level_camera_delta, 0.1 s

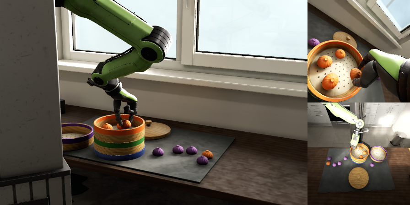R -103 517 1546, 5 99 -10, 71 3 71, 20, tips 15 22 124, 15 70 125, 6 44 67, -10 41 59. Camera 668, 0 28 96, 100 -1 0

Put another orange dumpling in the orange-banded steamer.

R499527500497498503485t501504499i501495499m500500500r500500500
